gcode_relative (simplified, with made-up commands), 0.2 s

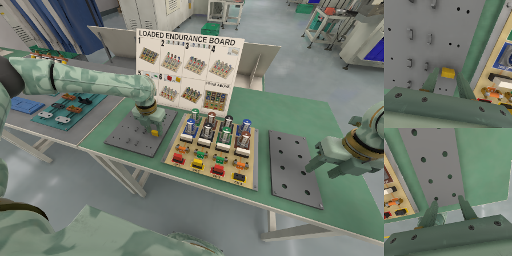R 418 -284 103, 0 0 -100, 0 -100 0, 49. L 458 284 33, 0 0 -100, -1 -100 0, 43. Base. Head 17 50. Camera 146 23 495, 62 19 -76, 29 -96 0

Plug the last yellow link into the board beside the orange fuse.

T2 G91 G1 X-0.3 Y-0.1 Z-8.7
